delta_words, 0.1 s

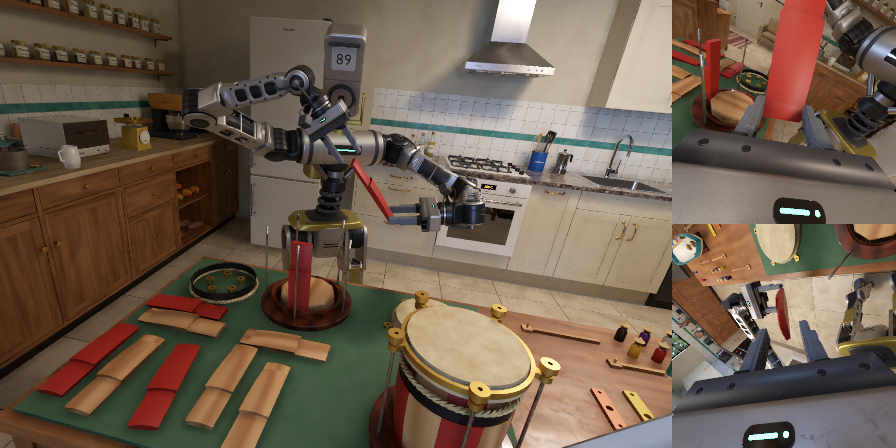R 44 154 908, 62 78 6, -77 60 21, 42. L 185 314 919, -97 17 15, 12 -18 98, 51. Base. Camera 572, 3 36 93, 100 -8 0

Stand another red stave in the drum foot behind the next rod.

R right 15 down 18 away 1 tipaway 0 L right 0 tipaway 0 close 10 B500500500
